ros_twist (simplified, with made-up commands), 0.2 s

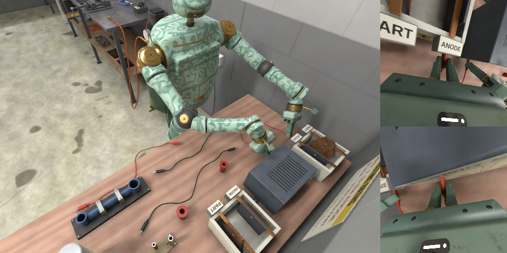R 626 21 45, 43 34 -84, 0 -93 -38, 13. L 628 159 86, 40 -35 -85, -1 -92 38, 13. Base. Camera 797 -600 842, -51 41 -76, 62 78 0

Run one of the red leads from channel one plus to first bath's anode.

right_twist: {linear: {x: -0.012, y: -0.001, z: 0.000}, angular: {x: 0.00, y: 0.00, z: 0.00}}
right_gripper: {position: 0.000}
left_twist: {linear: {x: -0.010, y: 0.001, z: -0.001}, angular: {x: 0.00, y: 0.00, z: 0.00}}
left_gripper: {position: 0.000}
cmd_vel: {linear: {x: 0.000, y: 0.000}, angular: {z: 0.00}}
